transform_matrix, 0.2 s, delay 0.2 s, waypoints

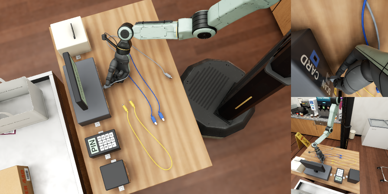R 475 506 47, -15 98 -11, -24 -15 -96, 0, tips 19 43 148, 22 69 150, 8 54 76, -14 52 68. Base. Camera 87 752 1423, 15 -21 -97, -81 -59 0
matrix: 0.960 -0.236 -0.148 0.475 0.116 -0.146 0.983 0.506 -0.254 -0.961 -0.113 0.047; gripper: 0.000; thumb: 0.019 0.043 0.148; index: 0.022 0.069 0.150; middle: 0.008 0.054 0.076; ring: -0.014 0.052 0.068
base: 0.000 0.000 0.000

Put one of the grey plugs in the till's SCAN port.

matrix: 0.962 -0.235 -0.139 0.478 0.105 -0.148 0.983 0.505 -0.252 -0.961 -0.118 0.047; thumb: 0.020 0.048 0.147; index: 0.023 0.063 0.148; middle: 0.008 0.054 0.077; ring: -0.014 0.052 0.069
